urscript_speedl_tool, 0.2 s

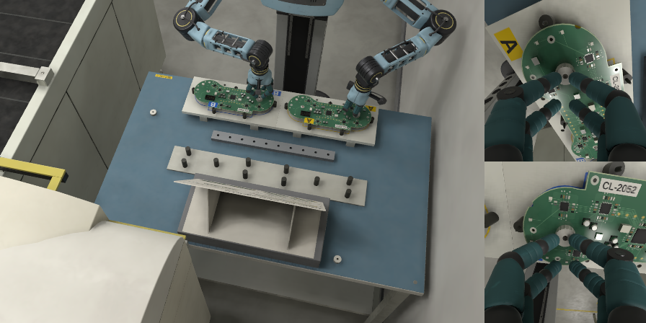R 26 1439 1137, 1 100 8, -100 0 7, 9, tips 19 -14 131, 19 11 131, -19 12 131, -19 -12 131. L 358 1439 1051, -7 100 4, -55 0 -84, 7, tips 19 11 131, 19 -12 131, -19 -12 131, -19 13 131. Base. Camera 1526, -2 86 50, 100 3 0

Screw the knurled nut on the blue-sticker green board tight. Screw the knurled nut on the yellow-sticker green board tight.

speedl(in_tool([0.000, 0.000, 0.000, 0.00, 0.00, 0.00]), a=5) # right
rq_move(233) # right
set_thumb([0.000, 0.000, 0.000]) # right
set_index([0.000, 0.008, 0.003]) # right
set_middle([0.000, 0.000, 0.000]) # right
set_ring([0.000, 0.000, 0.000]) # right
speedl(in_tool([0.000, 0.000, 0.000, 0.00, 0.00, 0.00]), a=5) # left
rq_move(229) # left
set_thumb([0.000, 0.000, 0.000]) # left
set_index([0.000, 0.000, 0.000]) # left
set_middle([0.000, 0.000, 0.000]) # left
set_ring([0.000, 0.000, 0.000]) # left
set_base([0.000, 0.000, 0.00])
